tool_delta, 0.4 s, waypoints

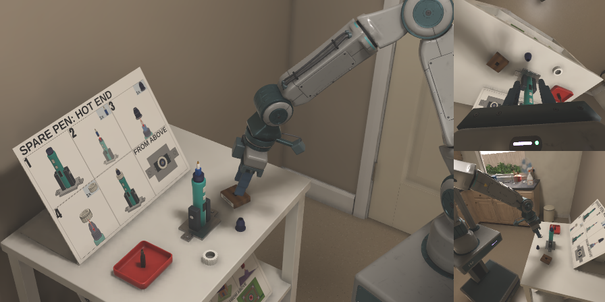R 33 1010 1236, -29 96 2, -2 1 -100, 38. Camera 1151, 0 60 80, 100 0 0

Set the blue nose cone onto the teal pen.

R526499574511495533500
